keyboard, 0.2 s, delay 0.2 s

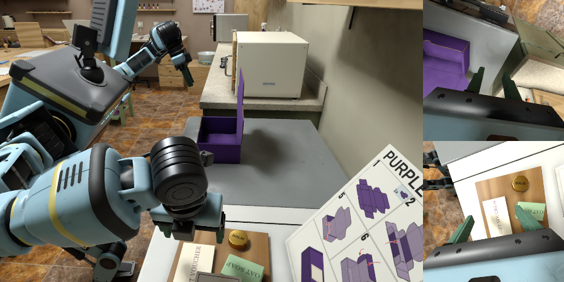R -35 396 358, 5 94 34, 99 0 -14, 90. L -88 305 1081, 38 93 0, -1 1 100, 40. Base. Camera 491, 0 48 88, 100 0 0

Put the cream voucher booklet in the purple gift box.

R> d1 f21 w5 q1 x6
